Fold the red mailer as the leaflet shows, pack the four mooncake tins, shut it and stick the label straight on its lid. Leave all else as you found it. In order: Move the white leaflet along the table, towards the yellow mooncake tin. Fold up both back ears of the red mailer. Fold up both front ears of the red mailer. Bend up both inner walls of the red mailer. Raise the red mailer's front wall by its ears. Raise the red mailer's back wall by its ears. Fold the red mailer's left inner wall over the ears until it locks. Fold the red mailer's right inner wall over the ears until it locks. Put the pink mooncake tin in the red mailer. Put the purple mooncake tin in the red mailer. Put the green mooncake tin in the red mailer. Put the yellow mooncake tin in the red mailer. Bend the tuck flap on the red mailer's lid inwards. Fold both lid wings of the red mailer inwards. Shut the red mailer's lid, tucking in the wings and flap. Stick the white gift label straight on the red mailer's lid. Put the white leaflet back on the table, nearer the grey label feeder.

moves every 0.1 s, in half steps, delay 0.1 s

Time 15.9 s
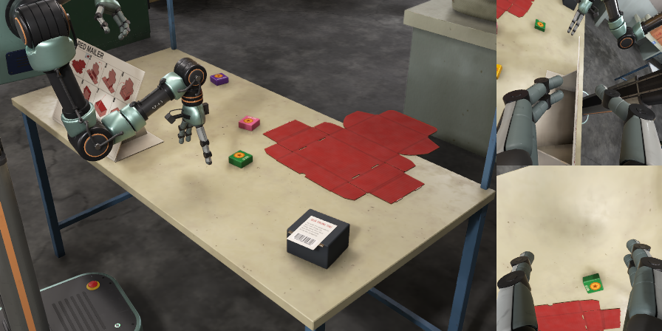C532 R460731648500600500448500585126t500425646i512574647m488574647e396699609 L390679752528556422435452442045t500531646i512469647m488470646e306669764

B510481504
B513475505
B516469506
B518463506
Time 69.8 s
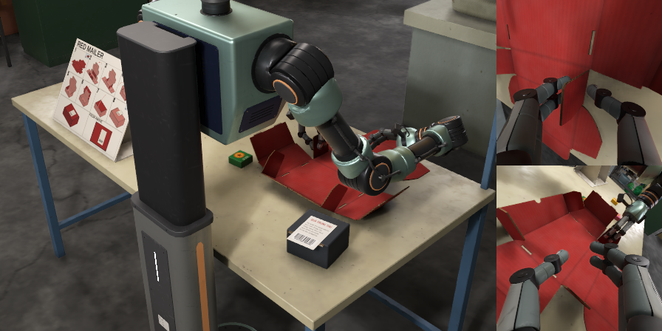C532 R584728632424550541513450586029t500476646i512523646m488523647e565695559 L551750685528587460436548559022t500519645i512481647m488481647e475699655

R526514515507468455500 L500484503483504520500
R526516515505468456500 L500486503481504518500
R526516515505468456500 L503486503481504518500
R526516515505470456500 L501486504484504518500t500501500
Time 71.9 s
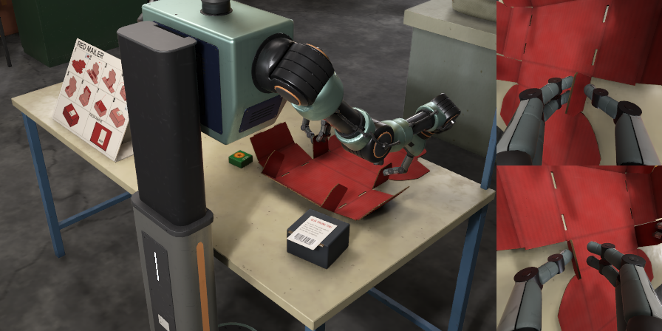C532 R594744638442580514456455578018t500482646i512518646m488517647e568685577 L552746686506580440427544552011t500515645i512487647m488486646e490684668

R496504501t500505500i500496500m500494500 Lt500495500i500506499m500505500
Rt500505500i500496500m500494500 Lt500495500m500505500
Rt500505500i500495500m500494500 L497498497t500500499i500501500m500505500
Rt500505500i500495500m500494500 Lt500494497i500505498m500504498
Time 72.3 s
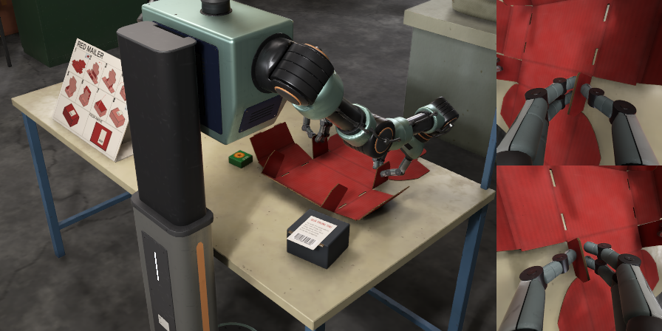C532 R594746638442580513457456579007t500488646i512514646m488511647e569683579 L552746686506580440427544552001t500510646i512492647m488491647e490684668

Rt500500499i500495500m500499499 Lt500484491i500514493m500511494
Rt500500499i500495500m500499499 Lt500474485i500520489m500518490
Ri500495500 Lt500473484i500521488m500520489
Rt500506498i500497499m500495498 Lt500475485i500521489
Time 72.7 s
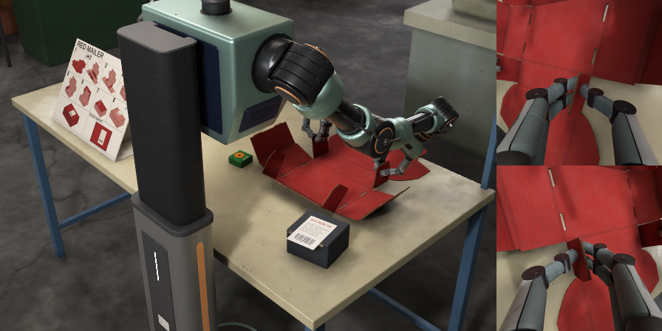C532 R594746638442580513457456579002t500489646i512508647m488509647e569684579 L552746686506580440427544552000t500508644i512494646m488492646e490684668

R497496497t500516493i500490495m500487495 L497496497
Rt500525486i500483490m500480490 L499494496
R497496497t500526484i500480489m500478489
Rt500526484m500478488
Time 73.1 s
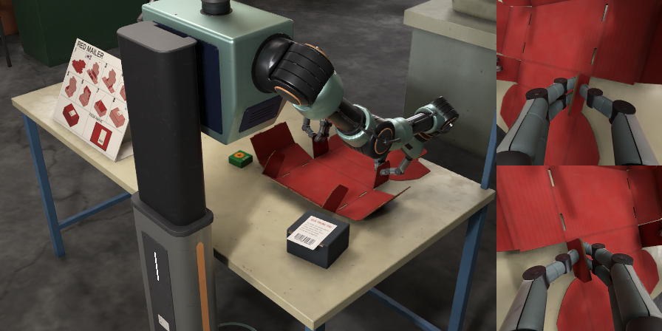C532 R594746638442580513457456579000t500492645i512507646m488507647e569684579 L552746685506580440427544552000t500507644i512494646m488492646e489685668

Rt500525485
L499498498500500500500
R501496502506500495500i500480489 L503496500506500495500
R508492504517500483500 L508492504516500482500
R512490505524500475500 L512490505522500474500
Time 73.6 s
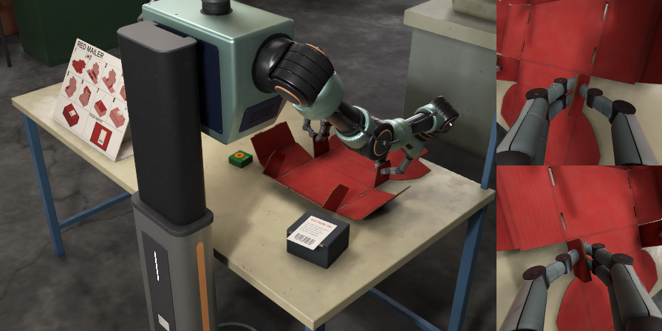C532 R595745639444582515455455577000t500493644i512507646m488507646e568685578 L553745686508582443428544554000t500507644i512494646m488492646e489685667

R514488507525500471500 L515490506525500471500
R517492512525500471500 L518492509525500471500
R520496515527500473500 L520496512525500471500
R517498514527500473500 L520498515525500471500
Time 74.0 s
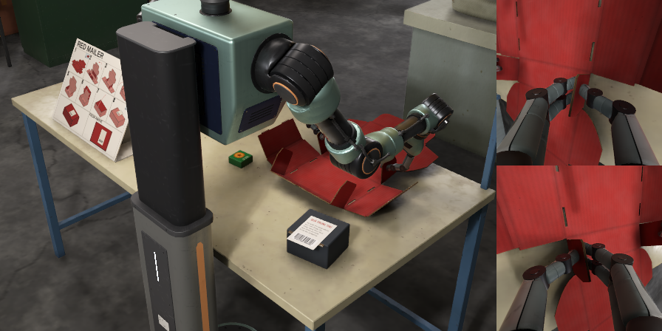C532 R599744641463588530445453569000t500493644i512507646m488507647e561693571 L557744688526587459438548563000t500507644i512494646m488492646e482693660

R515500511527500473500 L517500512525500471500
R508500506525500471500 L509500505525502471500
R503502503527500470500t500523486i500479488m500478488 L503502500527502470500t500477487i500522488m500521489
R493506495528500471500 L495506494527500470500
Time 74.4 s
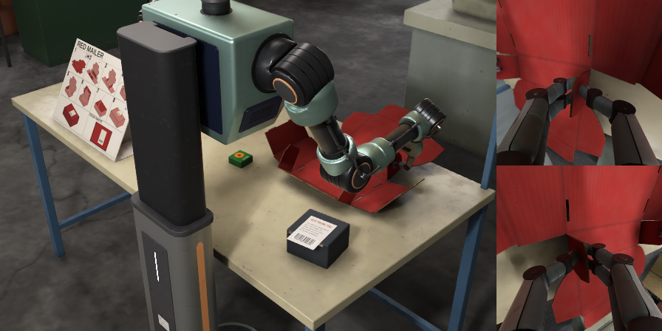C532 R602744644481586547435453560000t500494643i512507646m488507647e555699565 L560744691544586475449547572000t500506643i512493647m488492646e476699654

R487508487527500473500 L487508487525500471500
R482510484525500471500t500522488i500478488m500477487 L483512483525500471500t500478488i500524487m500521488
R480514483527500470500 L480514483527500470500
R483514486520500478500 L482516484520500478500
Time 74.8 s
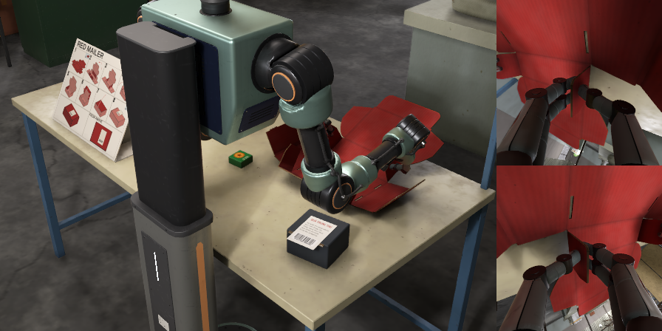C532 R601745642497580561427457552000t500494643i512508646m488508647e543705554 L559745690560579489457543579000t500506643i512493647m488492646e464705644

R491514492509500489500 L491514492509500489500
hold
Rt500520489i500477487m500476487 L503512500
hold
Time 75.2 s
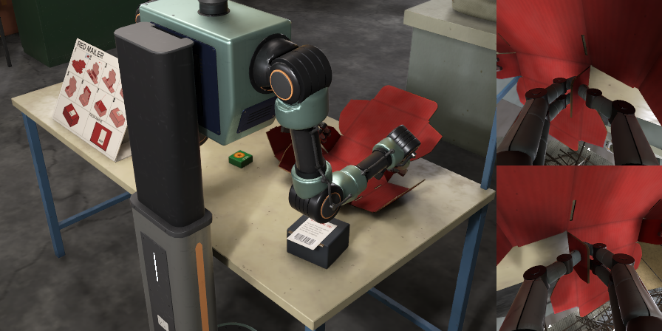C532 R599746641505573568422460548000t500495643i512508646m488508647e537707549 L557746688568573496462540583000t500506643i512493647m488492646e458707638

Lt500480489i500525486m500522487
R495512494502498499500 L496514493502502499500
R488514489505498493500 L490516485505502493500
R483516483506500492500 L483516480506500492500
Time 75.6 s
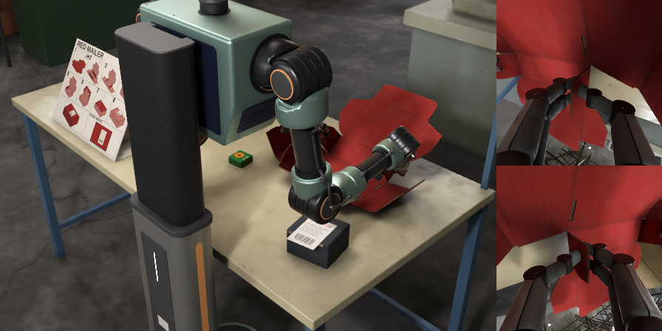C532 R598746640506572569421461547000t500495643i512508646m488508647e536707548 L556746687570572497463539584000t500506643i512493647m488492646e457707637

R481518480505500493500 L482518479
R482520481500500500500 L485520482497500505500
R483524486495500507500 L486524486489502515500
R487528490489500512500t500519490i500476486m500475486 L488528489483502520500
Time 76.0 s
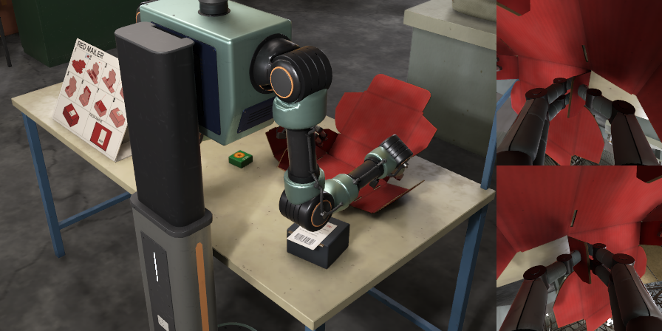C532 R595747637509569572420462546000t500495643i512508646m488508647e531708543 L553747684571571499463539585000t500505643i512493647m488492646e453708633

R491532495484498516500 L492530494480500522500t500482490
R496534498483498520500 L496534498476500525500
R501536502480500522500t500516492i500475485m500473485 L501536504476500528500t500484492i500527484m500525486
R504536505480500522500 L504536507478500526500
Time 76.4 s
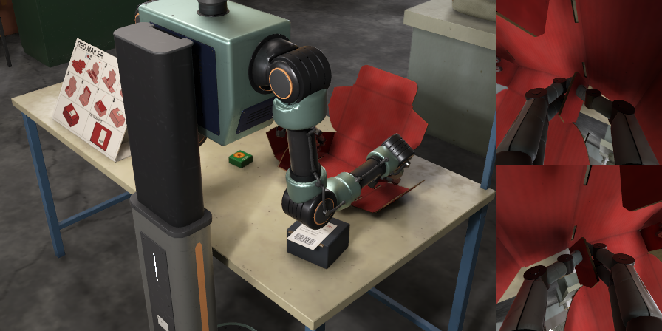C532 R593751636502575566424458549000t500497642i512509647m488509647e533708544 L552751683560579488458544579000t500503641i512492647m488490646e457707637

R505536506480500522500 L505534506478500526500t500486494m500526485
R503528503481500518500 L502526506482500523500
R500516500t500515494i500474485m500472484 L500514503490500513500
hold
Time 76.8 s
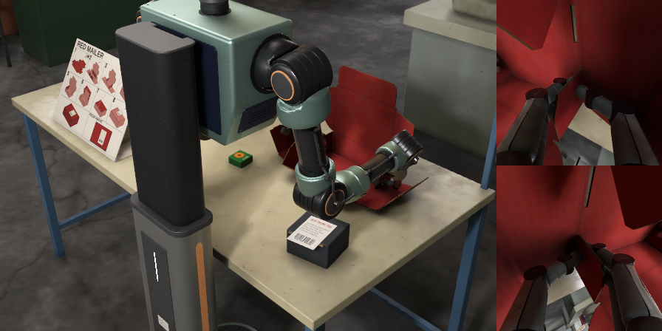C532 R594755637492581558429455554000t500497642i512508647m488509647e539707550 L553756684548585478451547574000t500504642i512492647m488490646e464705644

hold
R497510497 L496508498
R500498500500500500500
hold
Lt500486495i500528483m500527485
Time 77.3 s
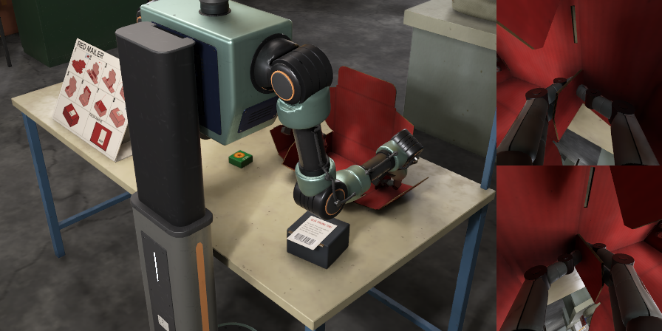C532 R594755637493581558428455554000t500496643i512508647m488509647e539707551 L553756684548585478451547574000t500504642i512492647m488490646e465705645

hold
R499504498t500509496i500483491m500482491
R497508497497500503500t500502500i500497499m500497499
R497512497497500505500t500499500i500501500m500501500
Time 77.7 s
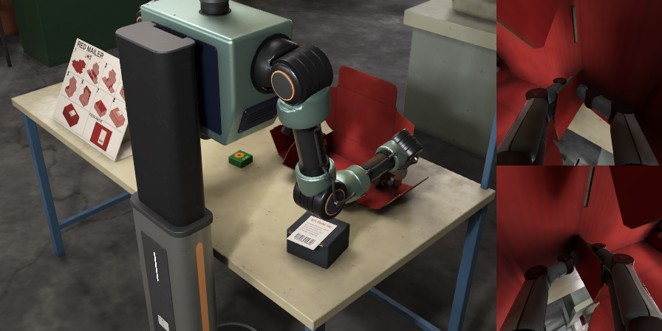C532 R594755637493581558428456554000t500496643i512509647m488510648e539707551 L553756684548585478451547574000t500503642i512492648m488490647e465705645

R496510498497500505500t500497500i500502499m500502499
Rt500496500i500502499m500502499
Rt500493501i500505499m500505499 Lt500487495i500529482m500528484
Rt500483502i500511499m500511499
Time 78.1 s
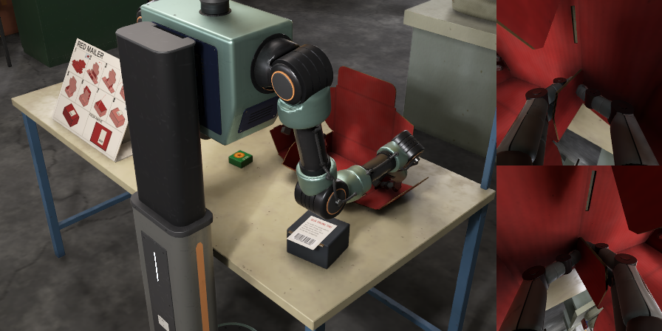C532 R594757637491582556429455554001t500494642i512512647m488513647e540706551 L553756684548585478451546574000t500503642i512492648m488490647e465705644

Rt500480503i500509500m500508500
Rt500478504i500505500
Rt500479504m500501500
R502502496498502501500t500480504
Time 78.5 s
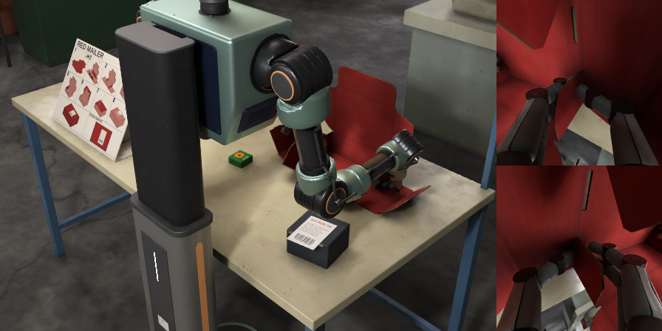C532 R594756637491582557429454554018t500486642i512521647m488521647e540706551 L553756684548585478451547574000t500504643i512492648m488490647e465705644

R502492493498508507500t500480504
R499474490498514517500t500482504 Lt500488495i500529480
R494450487500522528500
R491432486500530537500t500494502
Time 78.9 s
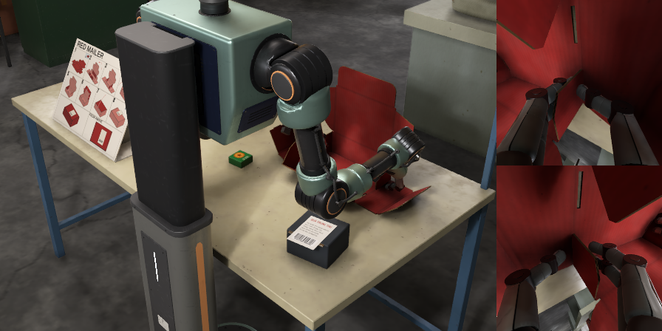C532 R593753636489582557436451558035t500469646i512521647m488521647e540706551 L553756684548585478451547574000t500504643i512492648m488490647e465705645

R488424486499532543500t500509500
R488426486497530547500t500513499
R484438487495526551500t500513499
R481452490495522554500t500507499
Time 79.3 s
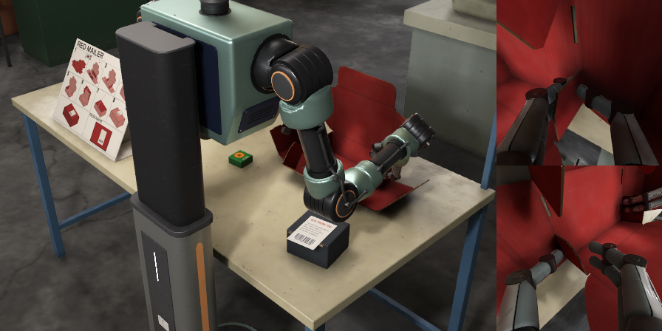C532 R591738633478577560468436570033t500471647i512521647m488521647e545706546 L553756684548585478451547574000t500504643i512492647m488490647e465705644

R478462490496520555500
R478468490495516556500
R477474491495514556500
R475478489496516558500 Li500530480m500528483
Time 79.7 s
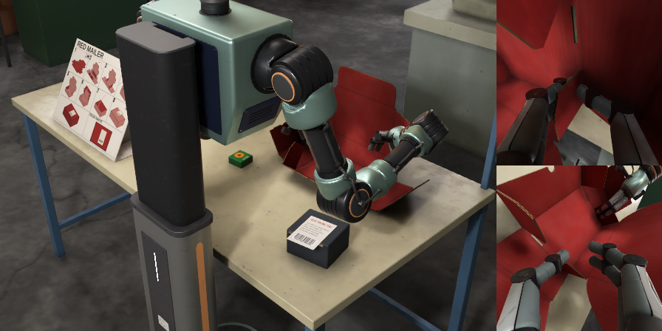C532 R586729631458566562505434575027t500477646i512521647m488521647e552704543 L553756684548585478451546574000t500504643i512492647m488490647e465705644

R473486489496516558500
R471494490496514558500
R471504493495514556500
R469510494495514556500
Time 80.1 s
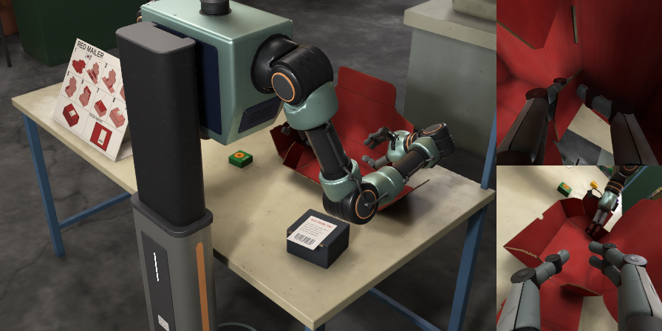C532 R580725629440545566541446574027t500477646i512521647m488521647e554703539 L553756684548585478451546574000t500504643i512492647m488490646e465705644

R469514494496514555500
R468516493495516556500
R466518494495516556500 Li500531479m500529483
R469514494496512548500
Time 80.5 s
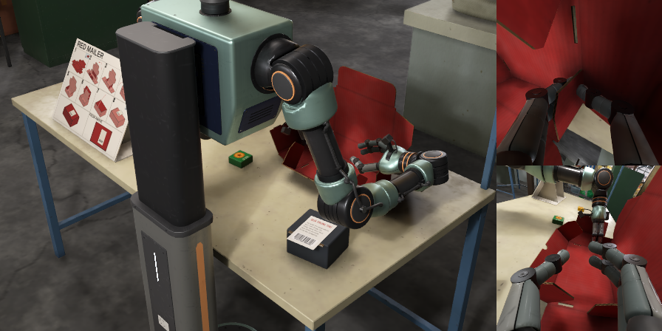C532 R574727628434520572567472569027t500477646i512521647m488521647e550704537 L553756684548585478451546574000t500504643i512492647m488490646e465705644

R485506497498506525500
hold
hold
hold
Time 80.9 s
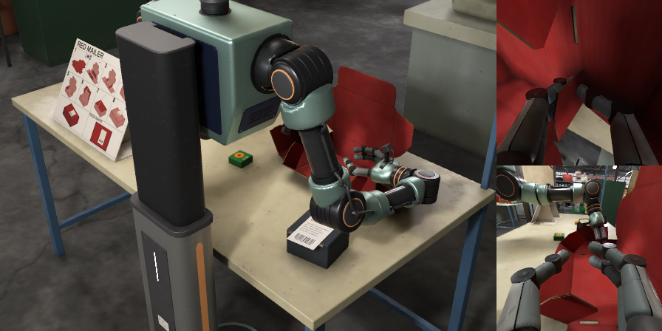C532 R570729627435507576575490565027t500477646i512521647m488521647e547705536 L553756684548585478451546574000t500504643i512492647m488490646e465705644

hold
hold
R498500501
R500500503
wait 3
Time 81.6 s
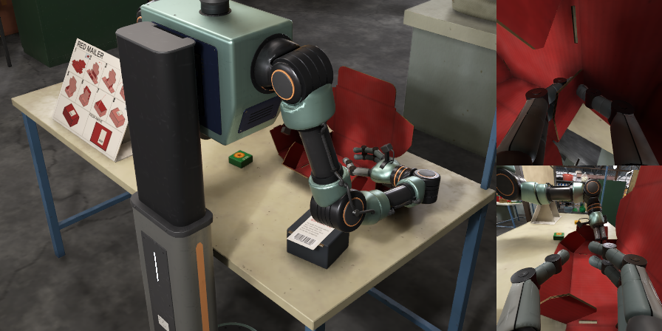C532 R570729627435507575575489566027t500477646i512521647m488521647e547705536 L553756684548585478451546574000t500504643i512492647m488490646e465705644

R499516498t500506500i500495500m500494500
R499532498
R499534498t500506500i500495500m500494500
R499532498500502500500t500504499i500497499m500497499
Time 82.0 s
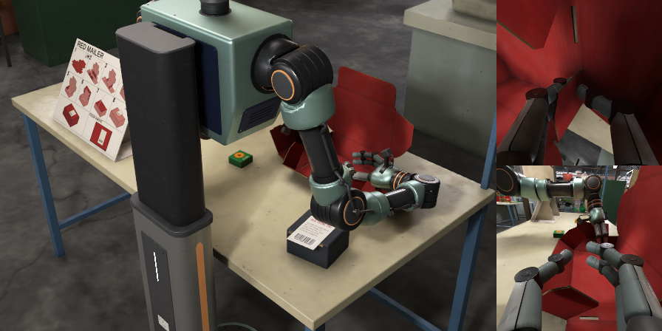C532 R570733627435507576575489566017t500482646i512517647m488517647e548705537 L553756684548585478451546574000t500504643i512492647m488490646e465705644

R499528498t500510496i500492497m500493497
R500520500t500501500i500498500m500499500
R500510500
Rt500496502
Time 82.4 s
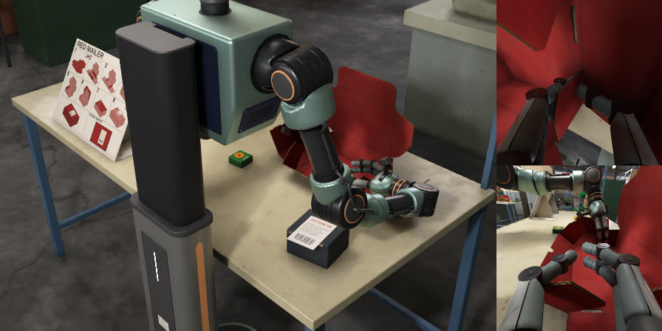C532 R570738627435507576575489565006t500489644i512512645m488512645e548705539 L553756684548585478451546574000t500504643i512492647m488490646e465705644

R498500501t500497501
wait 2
R498502501500498500500
R498504501
R500504500
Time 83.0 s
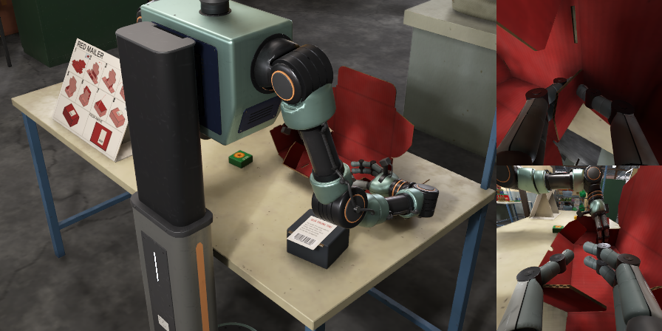C532 R570739627435507576575489565013t500484646i512514646m488514647e549705540 L553756684548585478451546574000t500504643i512492647m488490646e465705644

hold
Rt500501500
hold
hold
R498504501t500501500
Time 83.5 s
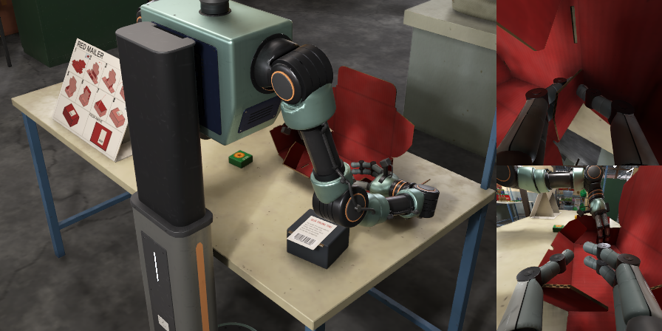C532 R571740627435507576575490565013t500484646i512514646m488514647e549705540 L553756684548585478451546574000t500504643i512492647m488490646e465705645

R498506501
R498506501
Rt500502499
hold
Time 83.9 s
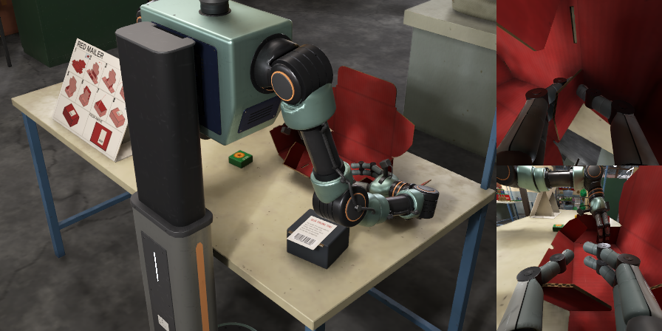C532 R570741627435508576575490565012t500484646i512514646m488514647e549705541 L553756684548585478451546574000t500504643i512492647m488490646e465705645

hold
R511494509503500497500t500501500
R521490519506500495500
R526490525509498492500
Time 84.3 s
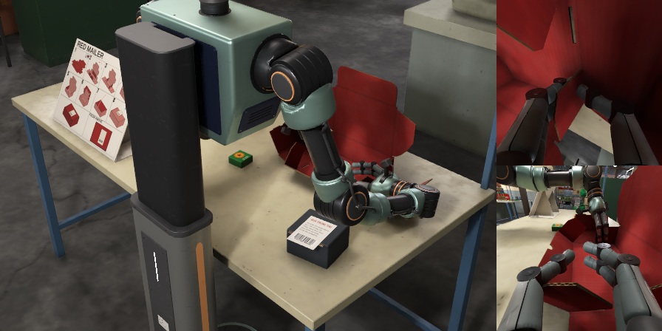C532 R571741628435508576575489565011t500485645i512514646m488514647e550705541 L553756684548585478451546574000t500504643i512492647m488490646e465705645

R525492526511498491500
R523494525511500488500
R525500524509500489500
R526506525506500492500
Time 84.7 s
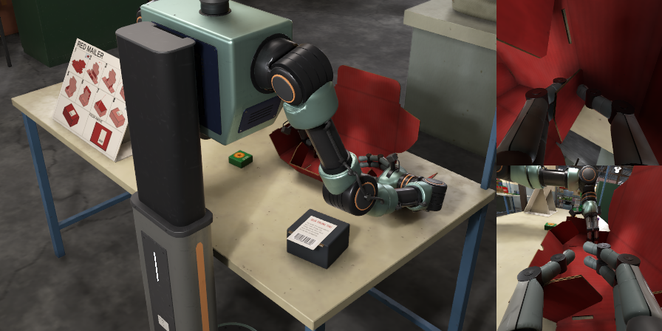C532 R578739634435507576573478565011t500485645i512514646m488514647e555702548 L553755684548585479451546574000t500504643i512492648m488491646e465705645

R525508524505500493500
R514506514t500499500
hold
hold
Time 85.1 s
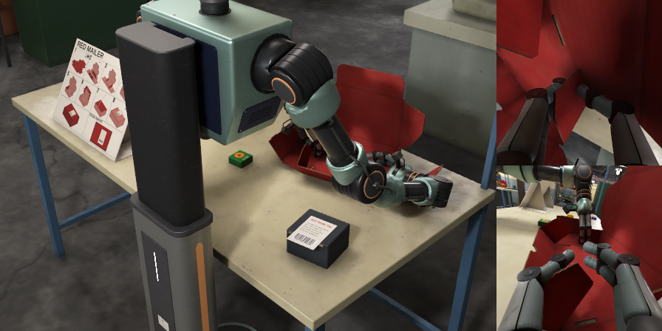C532 R582740637435507576572474564012t500485645i512514646m488514647e561699554 L553755684548585479450546573000t500504643i512491648m488492646e465705645

Rt500501500
hold
R500504500501500502500
R500506500494500508500
R500508503489500515500
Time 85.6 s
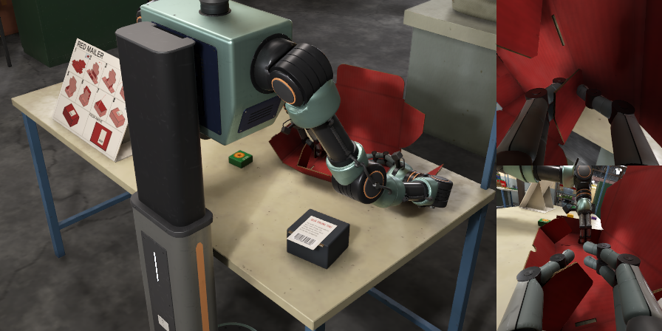C532 R582740637435507576572475564012t500485646i512514646m488514647e561699554 L553755684548585479450546573000t500504643i512491648m488492646e465705645

R498508504489500515500
R497508505491500511500
R495506507497500505500
R494502508
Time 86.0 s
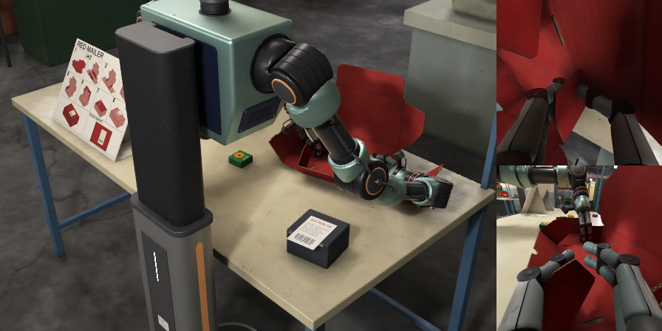C532 R582741638435508575574487566012t500485646i512514646m488514647e562698556 L553755684548585479450546573000t500504643i512491648m488492646e465705645

hold
hold
hold
R497498500500500503500t500492500i500508500m500508500
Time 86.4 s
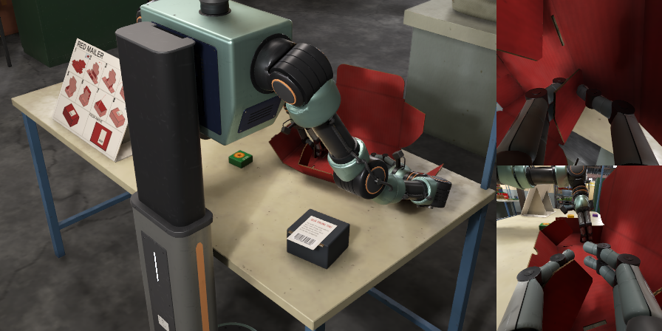C532 R581741639435507575574488566012t500485646i512514646m488514647e562698557 L553755684548585479450546573000t500504643i512491648m488492646e465705645

R497494497498500504500t500491500
R498490494497500505500t500491500i500507500
R498488494497500505500t500494499 L496510495
R499488496497500505500t500498500
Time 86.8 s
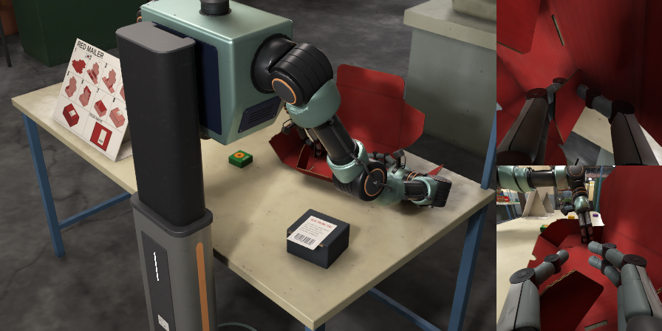C532 R581740639434507575575491566027t500476646i512521646m488521647e561698556 L553755684548585479450546573000t500504642i512491648m488492646e465705645

R499490496t500502500
R499494496498500501500
R499496498
hold
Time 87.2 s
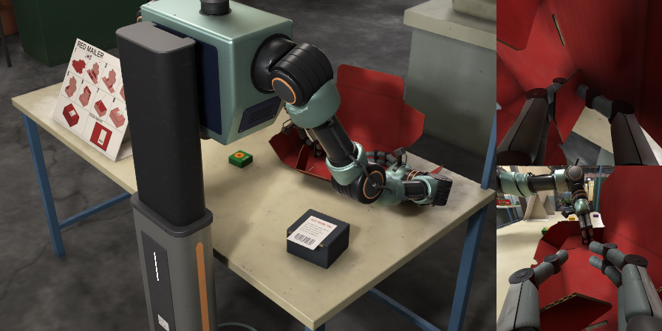C532 R581739638434507575575494566028t500476645i512522647m488522647e561699554 L553755684548585478451546574000t500504642i512492648m488492646e465705644

hold
R494506492497500500500
R487510485496502498500
R483508480496502498500
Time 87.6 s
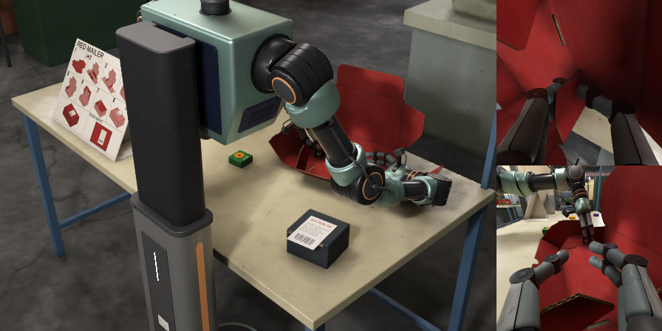C532 R581739637434508575575495566028t500477645i512522647m488522647e560699553 L553755684548585478451546574000t500504642i512492648m488492646e465705644

R483504480497500497500
R482504481
R480502483
R479500484
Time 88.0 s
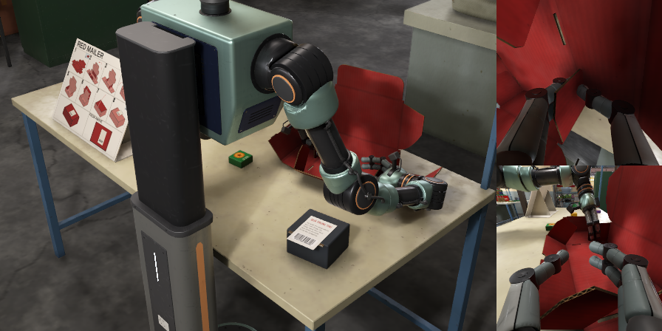C532 R577741633435511575575495566028t500477645i512522647m488522647e556702548 L553755684548585478451546574000t500504642i512492648m488492646e465705644

R477500485
R476500486
R476500486 Lt500487495m500528482
R476500486
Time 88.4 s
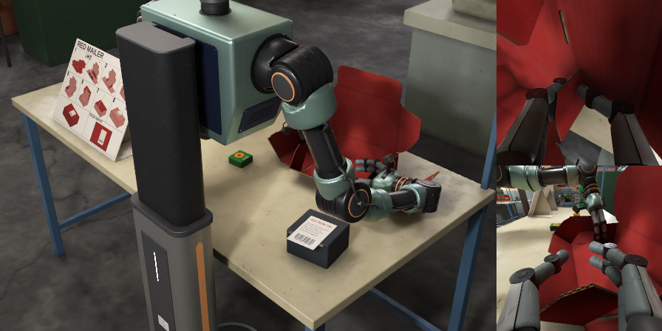C532 R573741630435511575575495566028t500477645i512522647m488522647e551704544 L553755684548585478451546574000t500504643i512492648m488491646e465705644

R475500489
R475500489
R475500489
R477498491
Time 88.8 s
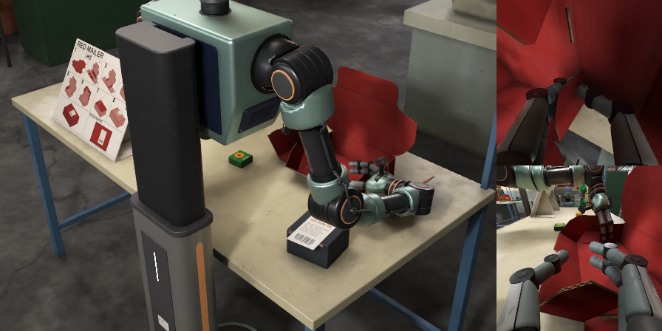C532 R567741627435511575575495566028t500477645i512522647m488522647e546706540 L553756684548585478451546574000t500504643i512493647m488491646e465705644

R482494494m500499500
R498480501500500503500
R518466509501500504500
R529458510504500505500
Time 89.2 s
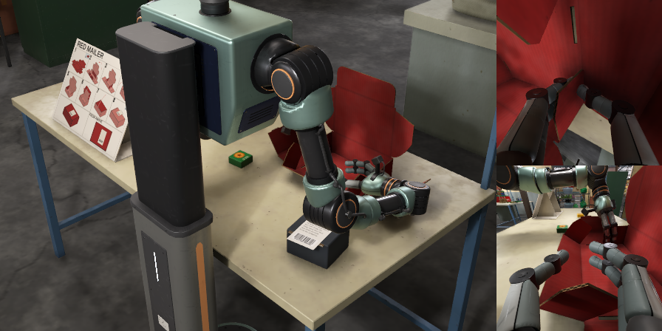C532 R565738627435510575575496566028t500477645i512522647m488522647e543706537 L553756684548585478451546574000t500504643i512493647m488491646e465705644

R528462505502500506500
R517476502501500504500
R506492501
hold
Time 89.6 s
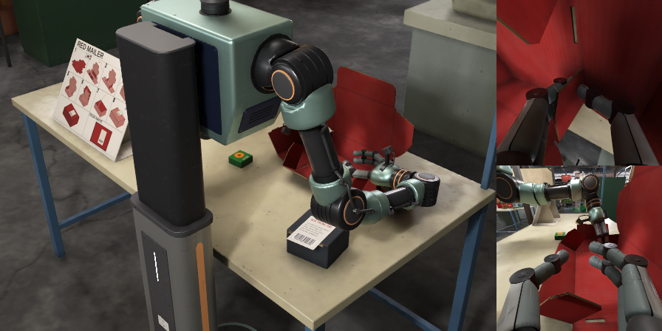C532 R570732628434507575575497566028t500477645i512522647m488522647e548705538 L553756684548585478451546574000t500504643i512493647m488491646e465705644

hold
R498506501t500505500i500495500m500495500 L494510499
R500512500 L494512499
R500514500502498499500t500505500i500495500m500495500 L494514499
R500514500t500505500i500495500m500496500
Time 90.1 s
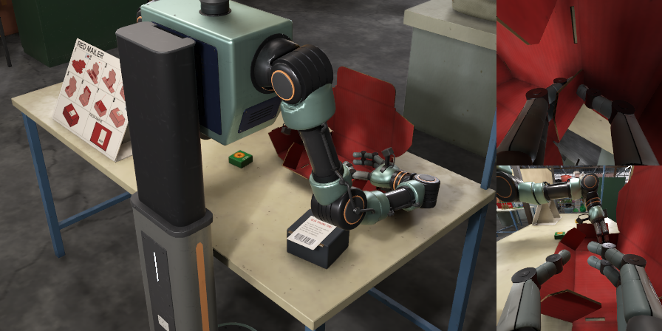C532 R571733628434507575575497566021t500480645i512519647m488518647e548705539 L553756684548585478451547574000t500504643i512493647m488490646e465705644

R500512500t500507498i500495498m500495498 L494516499
R500514500t500502500i500498500m500498500 L494518499
R498514501t500506498i500495499m500495499 L494518499
R500514503t500499501i500500501m500500501
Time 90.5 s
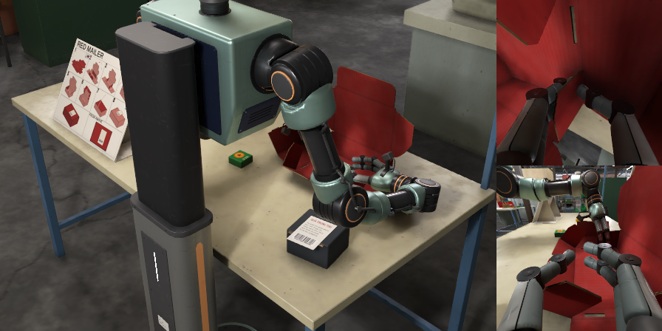C532 R571736627434507575575496566010t500486644i512514646m488514646e549705540 L553756684548585478451547574000t500504642i512492647m488490646e465705645

R505512506
R511506509503500497500 Lt500479487i500523487m500522489
R514502514505500493500t500498501
R517500517506500492500 L494518499
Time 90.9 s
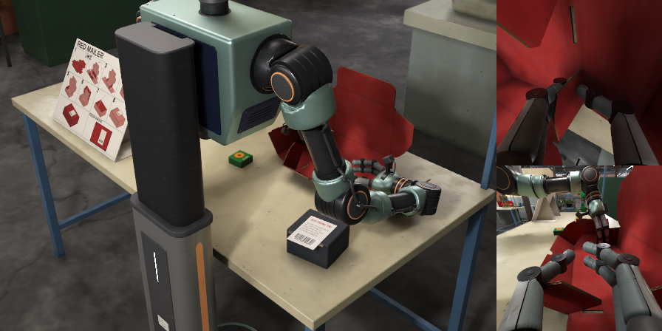C532 R572738628434506575575495566011t500485645i512513646m488513647e551704543 L553756684548585478451547574000t500503642i512492647m488490646e465705645

R518502519508500491500 Lt500482490i500525486m500524488
R517506517508500491500
R509502511508500494500
R503504503
